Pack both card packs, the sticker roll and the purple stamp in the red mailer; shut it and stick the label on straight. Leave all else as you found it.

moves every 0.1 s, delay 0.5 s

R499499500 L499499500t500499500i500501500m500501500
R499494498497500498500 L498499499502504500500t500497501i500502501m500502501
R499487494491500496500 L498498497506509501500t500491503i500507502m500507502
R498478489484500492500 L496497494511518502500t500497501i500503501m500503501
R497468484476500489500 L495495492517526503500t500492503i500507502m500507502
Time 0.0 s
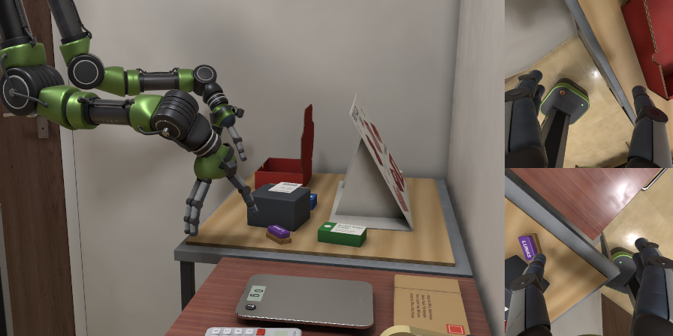C513 R488595545512599497416509446126t500425646i512574647m488574647e387532571 L485595699512599499564492423126t500575645i512426647m488426647e383532695

R495460479470500485500 L493494491521533504500t500503499i500498499m500498499
R494453476466500483500 L493493492523537504500t500498500i500501500m500501500
R493452475465500481500 L492493494524539505500t500495501i500504501m500504501
R493453476467501482500 L491493495524540506500t500492502i500506502m500506502
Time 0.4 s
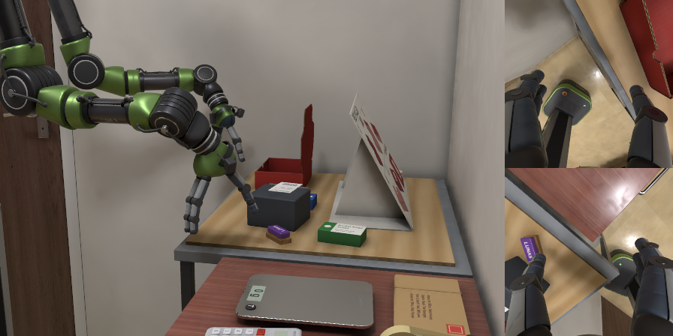C513 R488593544514599493416508446126t500425646i512574647m488574647e386533571 L484595699511599502560494420123t500570647i512430648m488430648e383532695

R494459479471501484500 L490493496524540506500t500506498i500496499m500496499
R495466483477500487500 L490493498523540506500i500494498m500494498
R496477489484500491500 L489494499523540506500
R497486494 L489495501523540507500
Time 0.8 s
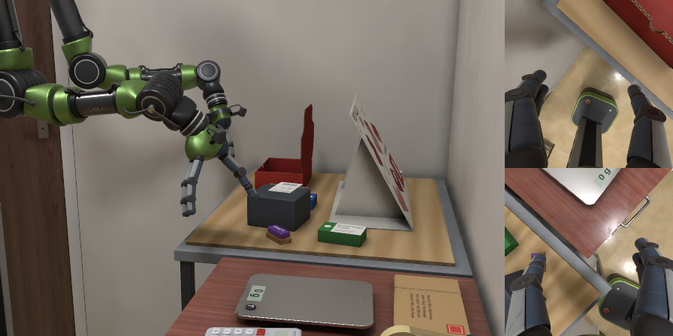C513 R487582537528589464417504444126t500425646i512574647m488574647e377534576 L483593697511598519530515406120t500568648i512431648m488431648e385531693

L489495501522541507500t500501499
R499497499498500499500 L489495502522541507500
L489496503521541507500
L489498503520542508500
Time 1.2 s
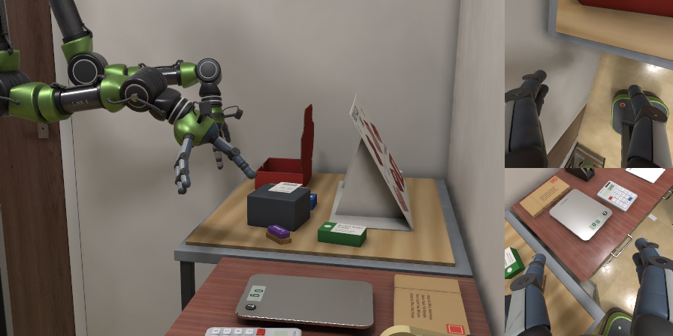C513 R486569530541569441417500444126t500425646i512574647m488574647e367535579 L480591696518591537489539409124t500571647i512430648m488430648e386531690

L490499503519542509500
L491499503518542509500
L491500503518542509500
L492500502517542510500
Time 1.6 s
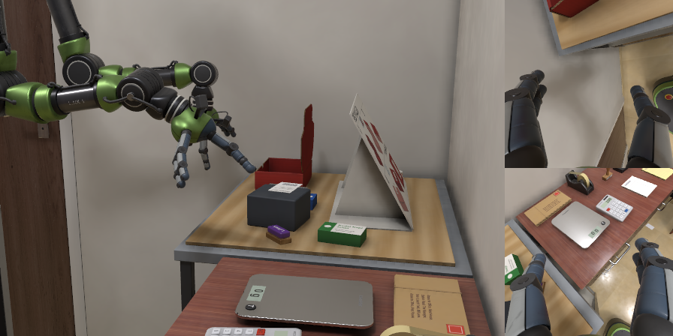C513 R486567529543565437417500444126t500425646i512574647m488574647e365535580 L478590697531583547451556434126t500573645i512429647m488428647e383532688

L493501501517543511500
L494501500517543512500
L495502500516543512500
L496501500516542513500
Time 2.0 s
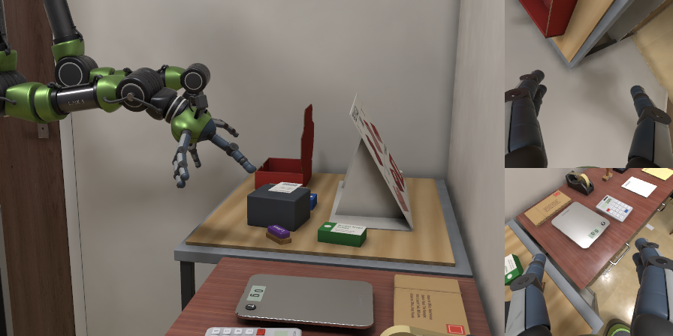C513 R486567529543564437417500444126t500425646i512574647m488574647e365535580 L475589698545576546425560474126t500573645i512428647m488428647e378533687

L496502499516542514500
L496502498516541515500
L496501498517541516500
L496501498517541517500
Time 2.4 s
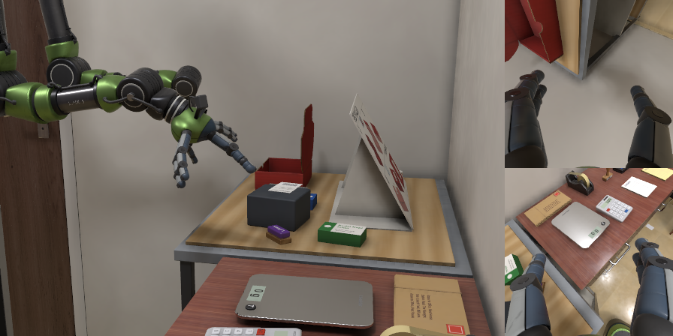C513 R486567529543564437417500444126t500425646i512574647m488574647e365535580 L474590698556575536417552521126t500573645i512428647m488428647e372534687

L496501498518540518500
L496500498518539519500
L496499499519538519500
L496499499519538520500
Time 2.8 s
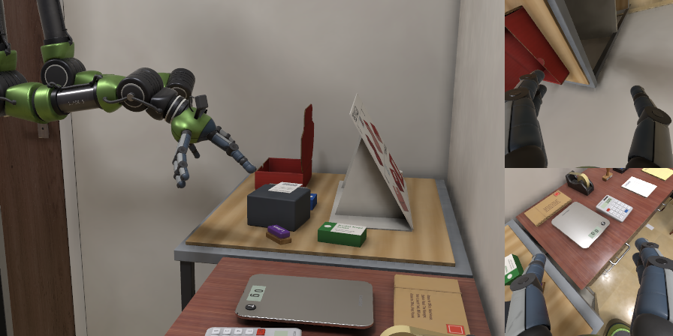C513 R486567529543564437417500444126t500425646i512574647m488574647e365535580 L473590697558578523430534563126t500573645i512428647m488428647e368534688

L497498500520538520500
L497498499521537521500
L497497499522536521500
L497496499522535522500
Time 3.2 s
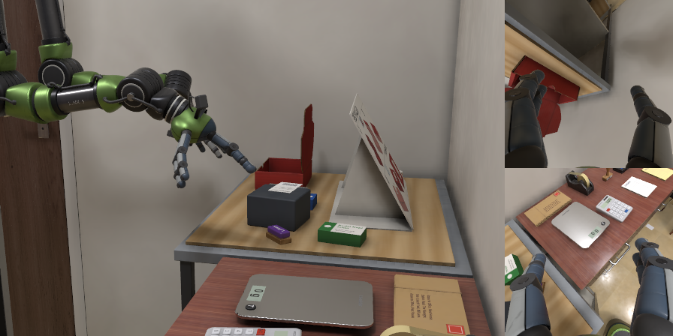C513 R486567529543564437417500444126t500425646i512574647m488574647e365535580 L472591696550585515459508591126t500573645i512428647m488428647e367535688

L497496498523534522500
L498496496523534522500
L497496494524534522500
L496496492524534522500
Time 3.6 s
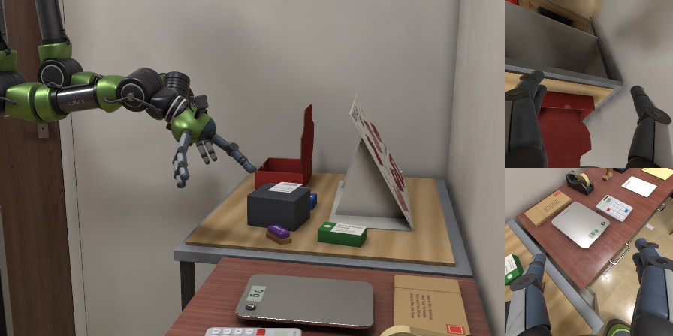C513 R486567529543564437417500444126t500425646i512574647m488574647e365535580 L471591696537591516498483599126t500573645i512428647m488428647e366535688

L494498489525533523500
L491501486525533523500
L487505482524532522500
L482509479523531522500
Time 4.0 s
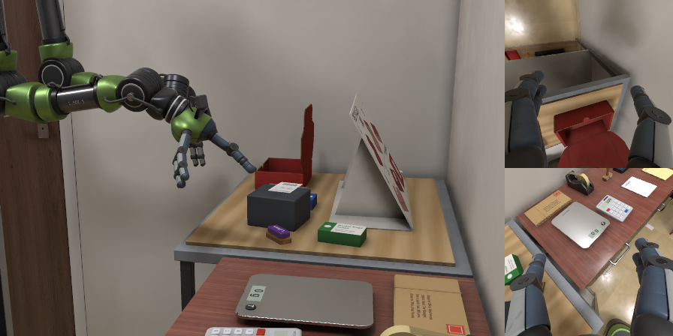C513 R486567529543565437417500444126t500425646i512574647m488574647e365535580 L470590695524593527538465585126t500573645i512428647m488428647e367535687

L480511479519527519500
L482510482516522516500
L486508487510515510500
L491505493506509506500
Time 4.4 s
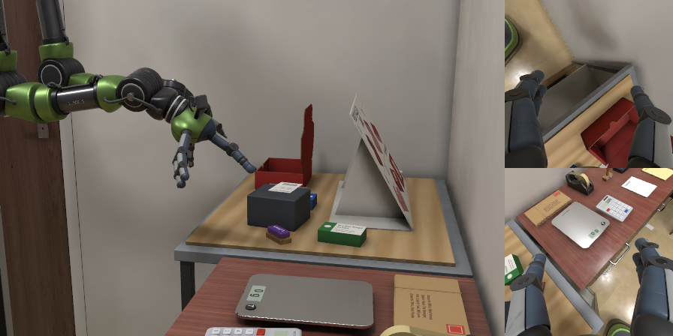C513 R486567529543565437417500444126t500425646i512574647m488574647e365535580 L468589692514588545573460555126t500573645i512428647m488428647e367535687

hold
hold
hold
hold
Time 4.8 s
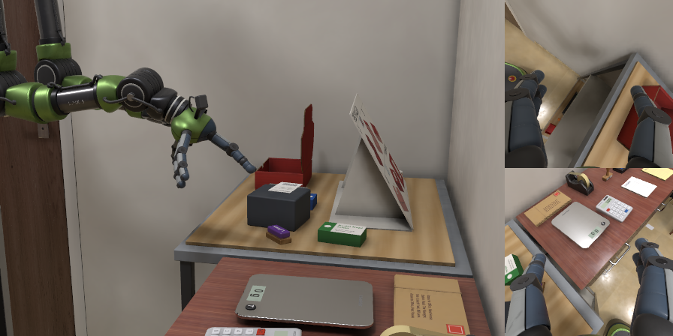C513 R486567529543565437417500444126t500425646i512574647m488574647e365535580 L463592687512580559592468524126t500573645i512428647m488428647e365535687

hold
hold
R498499501
L498499501
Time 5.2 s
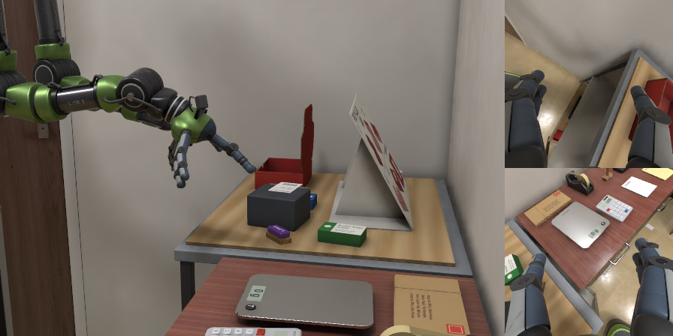C513 R486567529543565437417500444126t500425646i512574647m488574647e365535580 L462593685512578561594471518126t500573645i512428647m488428647e364535687

hold
R498499500
L499499500
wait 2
B501500499
B505501491
R499499501 B514503477
B523505461
B532506447
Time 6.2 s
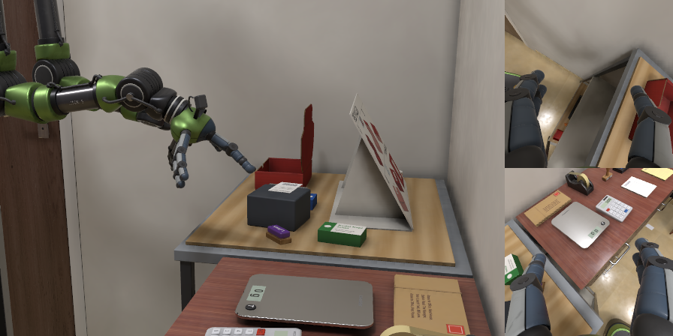C513 R486567529543565437417500444126t500425646i512574647m488574647e365535580 L461593685512578561594471518126t500573645i512428647m488428647e363535687

B538507436
B543508429
B545508425
B545508425
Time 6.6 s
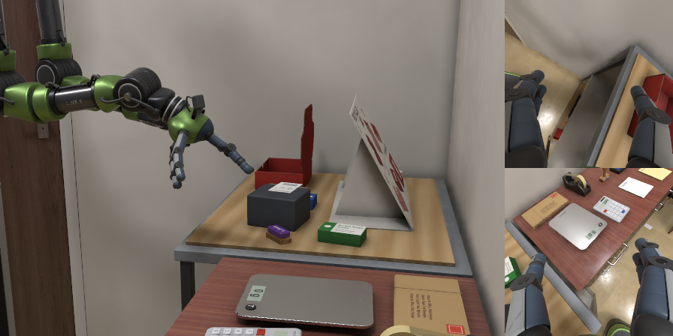C513 R484566525541564436416500446126t500425646i512574647m488574647e366535580 L464592682514578561594470516126t500573645i512428647m488428647e367535687

B543507429
B538506437
B531505448
B523505461
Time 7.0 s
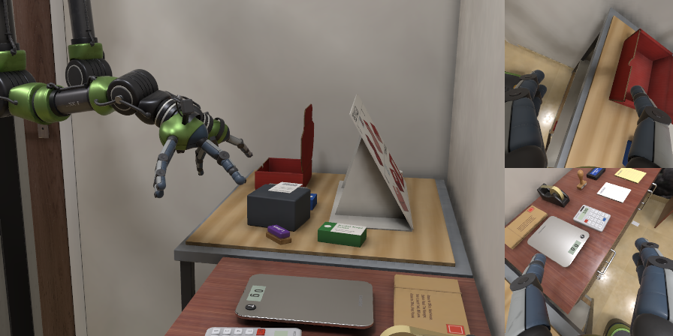C513 R479567506529564429408500461126t500425646i512574647m488574647e371535580 L487593664524578557596471499126t500573645i512428647m488428647e391535686

B514503476
hold
hold
hold
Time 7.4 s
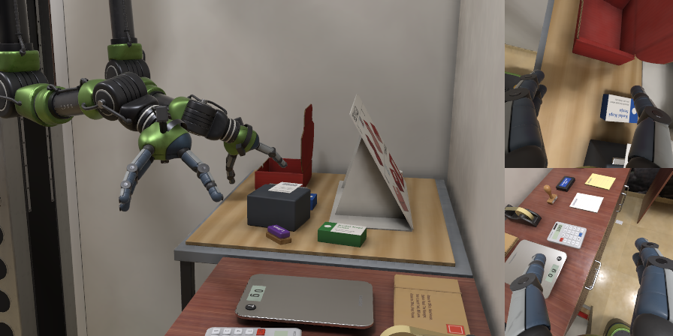C513 R468567485515565425402500481126t500425646i512574647m488574647e377535579 L508593638535578551594471480126t500573645i512428647m488428647e418535678

hold
hold
hold
hold
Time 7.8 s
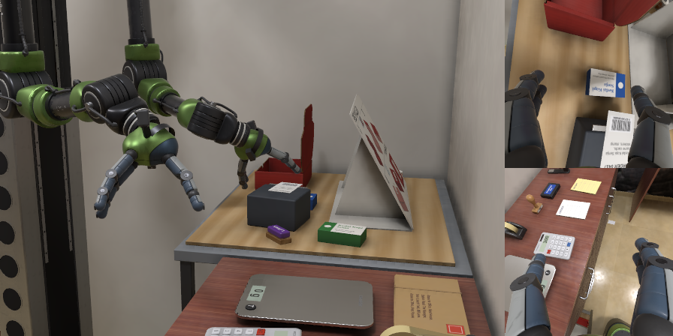C513 R463567477509565424401500488126t500425646i512574647m488574647e379535579 L514593627539578548592471473126t500573645i512428647m488428647e427535674

hold
hold
L509498498502500504500
L520499495504499509500
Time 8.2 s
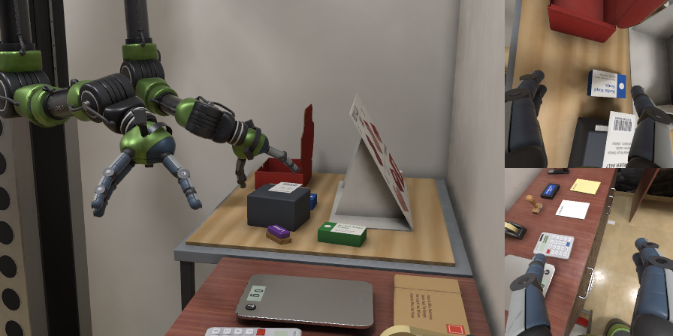C513 R462567477509564424401500488126t500425646i512574647m488574647e379535579 L513593627539578548592471473126t500573645i512428647m488428647e427535674

L535499490507499515500
R501500500 L542499488508499519500
L541498488507500519500
L534498491506500517500
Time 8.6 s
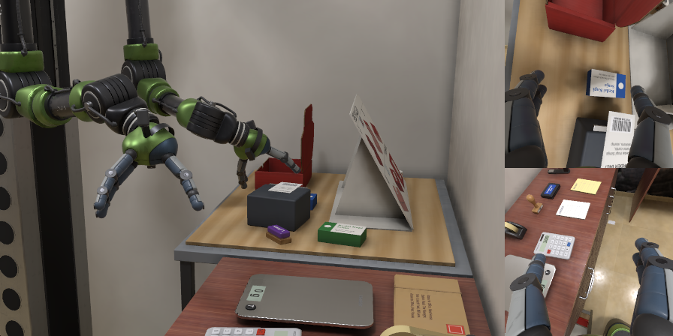C513 R463567477509565424401500488126t500425646i512574647m488574647e379535579 L514593627539578548592471473126t500573645i512428647m488428647e427535674

L522498495
hold
hold
hold
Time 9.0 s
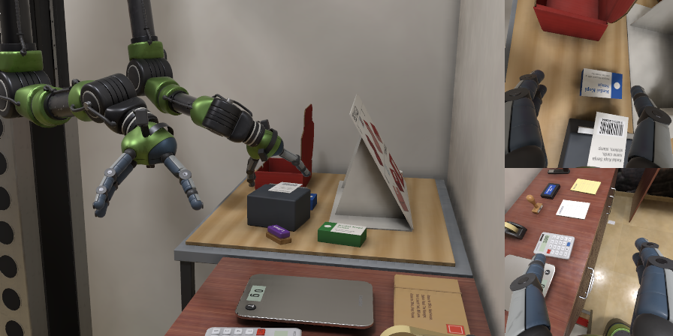C513 R462567477509565424401500488126t500425646i512574647m488574647e379535579 L521593625529579553595484472126t500573645i512428647m488428647e435533665

hold
hold
hold
hold
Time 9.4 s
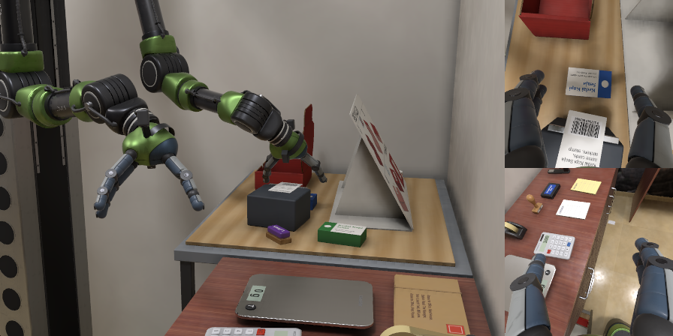C513 R463567477509565424401500488126t500425646i512574647m488574647e379535579 L530593622518580558596499472126t500573645i512428647m488428647e445530657

L500507504t500495500i500507499m500507499
L501515507i500510499m500510499
L502523510t500495500i500504499m500504499
L503527511t500495500i500503500m500503500
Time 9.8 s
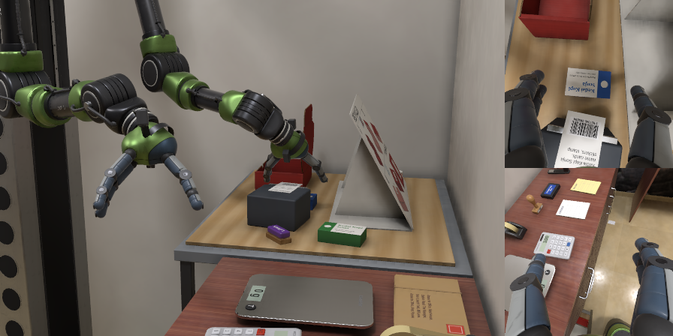C513 R463567477509565424401500488126t500425646i512574647m488574647e379535579 L530593622517580558596500472126t500573645i512428647m488428647e445530656

L503527511t500495500
L503526511t500495501i500506501m500506501
L502524510t500498500i500502500m500502500
L501521509t500494501i500505501m500505501
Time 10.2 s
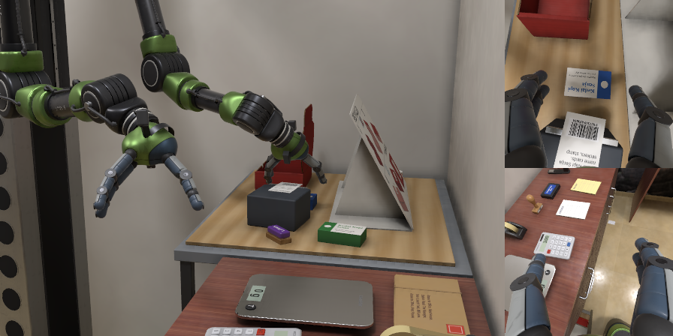C513 R463567477509565424401500488126t500425646i512574647m488574647e379535579 L530594623517580558596499472117t500569646i512435647m488435647e445530657

L500514507t500500499i500499500m500499500
hold
hold
hold
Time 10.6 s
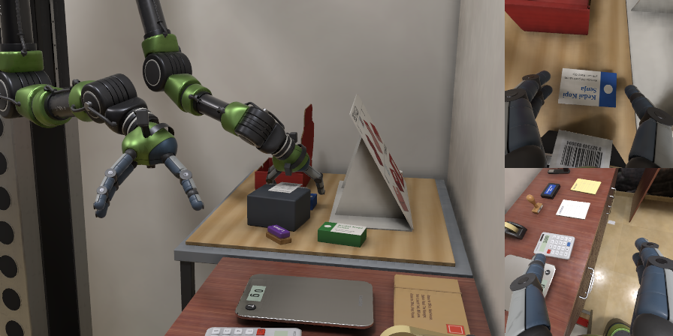C513 R463567477509565424401500488126t500425646i512574647m488574647e379535579 L531602626517580558596500472108t500563646i512438647m488438647e447529656

Lt500501500m500499499
L500500501
Lm500499499
Lm500499500
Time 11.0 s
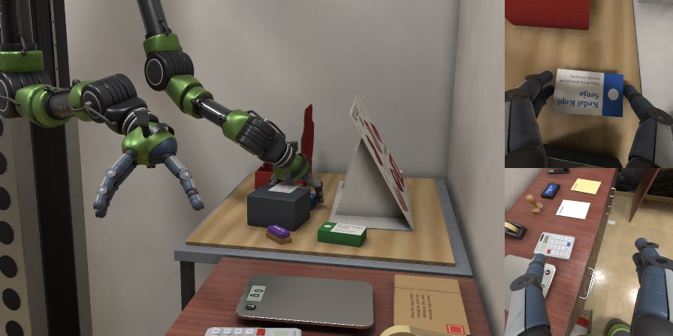C513 R463567477509565424401500488126t500425646i512574647m488574647e379535579 L532608628517580558596499472104t500561646i512440647m488440647e448529656

Lt500495500i500503499m500501500
Lt500487500i500511499
Li500511499
Lt500499501i500499501m500503501
Lt500499501i500499501m500507501
Lt500498501i500502501
Lt500494500i500506500m500509500
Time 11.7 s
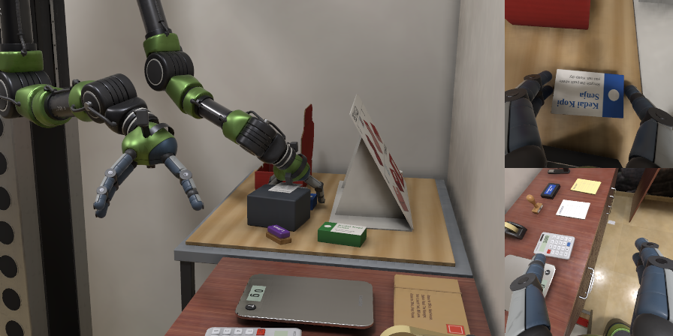C513 R463567477509565424401500488126t500425646i512574647m488574647e379535579 L532608628517580558596499472106t500562645i512440647m488438646e448529656

Lt500494500
L500500501500500500500t500493500i500505500
Lt500492500i500508500m500507501
Lt500491500i500509500m500508501
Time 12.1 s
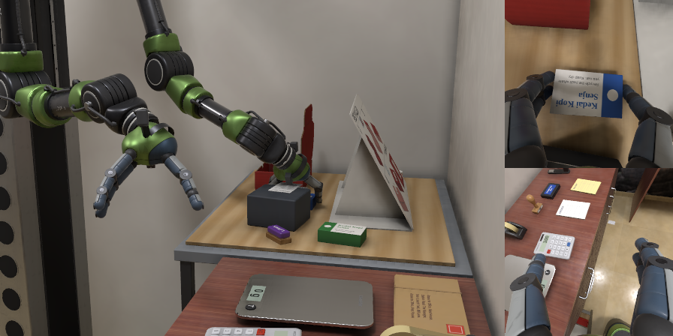C513 R463567477509565424401500488126t500425646i512574647m488574647e379535579 L532608628517580558596499472095t500555646i512444647m488441647e448529656

Lt500490500i500510501m500509501
L499497501t500489500i500511501m500510501
L499487501
L498476502499498500500t500487500i500513501m500511501
L494471505496492500500
L488471508492484499500t500485500i500514500m500512500
L481478512487474498500
L476483514483467497500t500483499i500515500m500513500
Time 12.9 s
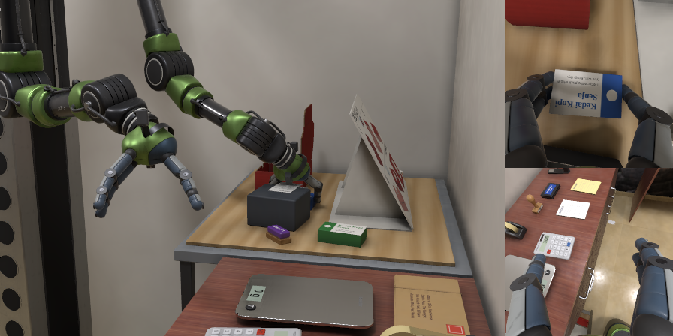C513 R463567477509565424401500488126t500425646i512574647m488574647e379535579 L532608628517580558596500472089t500552646i512446647m488446646e448529656

L474487514481461497500
L472489512480459497500
L473489510479457496500
L473490509479457495500
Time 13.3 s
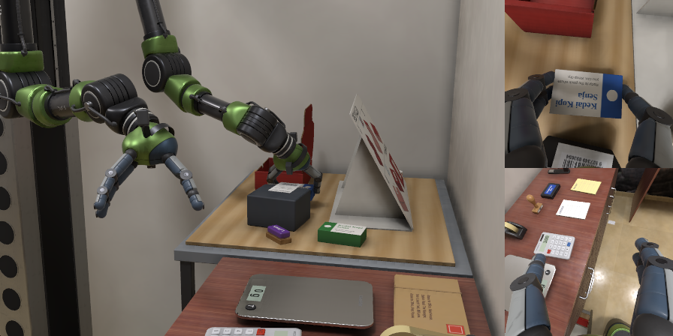C513 R463567477509565424401500488126t500425646i512574647m488574647e379535579 L531601629514582556597499478089t500552645i512446647m488446647e445530659

L476489508479457495500
L477490508480457495500
L480489507480457494500
L482489507480456494500
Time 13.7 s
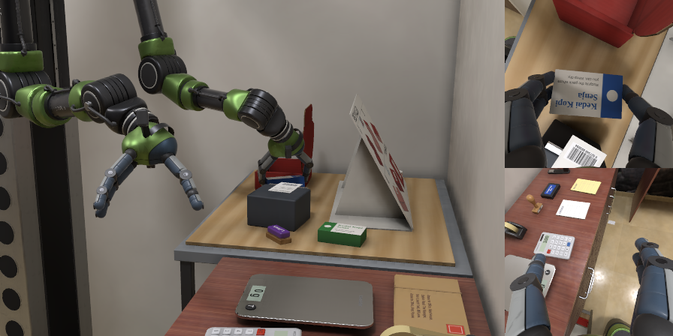C513 R463567477509565424401500488126t500425646i512574647m488574647e379535579 L523597633498591542599495515088t500552645i512447647m488446646e442532663

L484489506480456494500
L486489507480456494500
L488489508480456495500
L490488509481456495500
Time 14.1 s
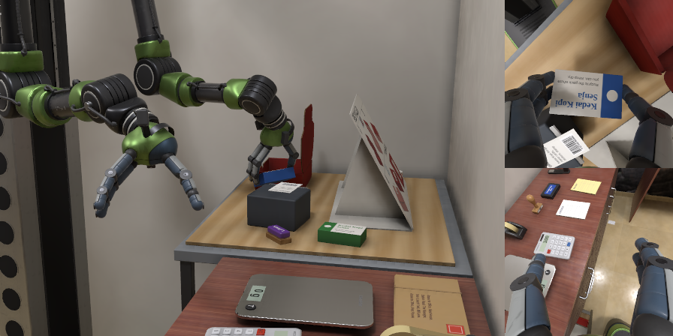C513 R463567477509564424401500488126t500425646i512574647m488574647e379535579 L515594634490598517582498557088t500552645i512447647m488446646e438533668

L492488511481456495500
L494489511481456496500
L496489512481456497500
L497490513481456498500
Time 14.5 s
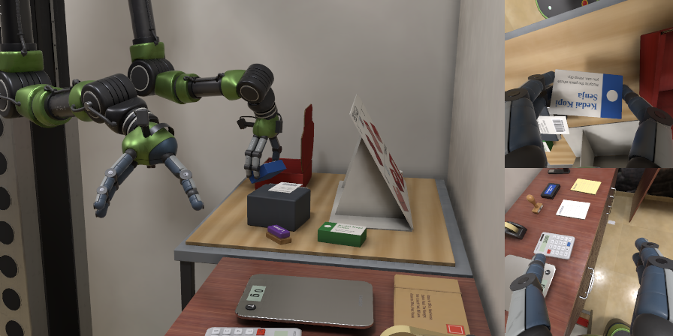C513 R463567477509565424401500488126t500425646i512574647m488574647e379535579 L510591636495599492548510587088t500552645i512447647m488446646e433534673

L498490515481456499500
L500490515481456500500
L501490516481456501500
L501491517480456502500
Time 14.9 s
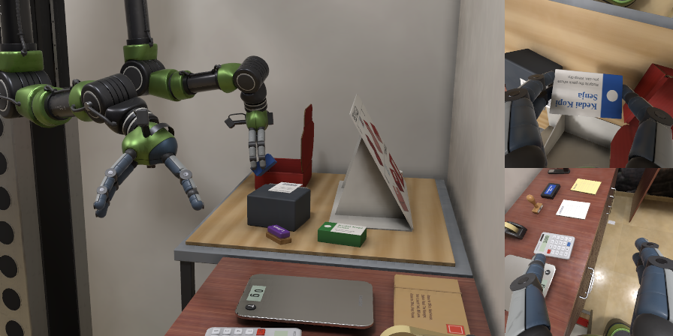C513 R463567477509564424401500488126t500425646i512574647m488574647e379535579 L508588638509596472506528596088t500552645i512447647m488446646e426535678

L502491518480456504500
L503492518480456505500
L504492519480457507500
L505493520480457508500
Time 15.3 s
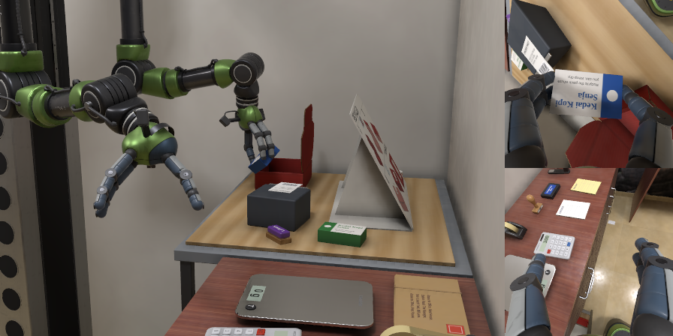C513 R463567477509564424401500488126t500425646i512574647m488574647e379535579 L508585641526588461464546581088t500552645i512447647m488446646e420535680

L506494521479458509500t500482500i500515500
L507495522479458510500
L508495524479458511500
L510496526479458512500
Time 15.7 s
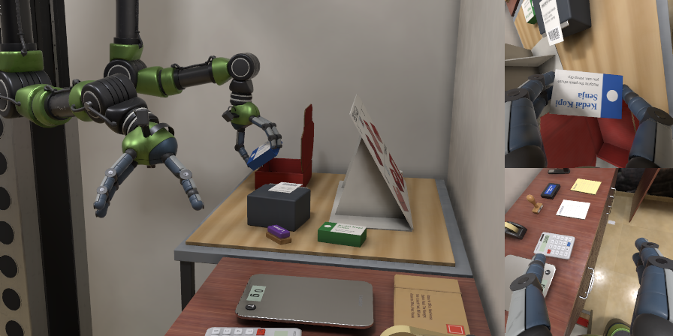C513 R463567477509564424401500488126t500425646i512574647m488574647e379535579 L509582646542581460432558545088t500552645i512447647m488446646e414534681

L511497529478458512500
L513498532478459512500
L514499535478459512500
L516500539478459512500
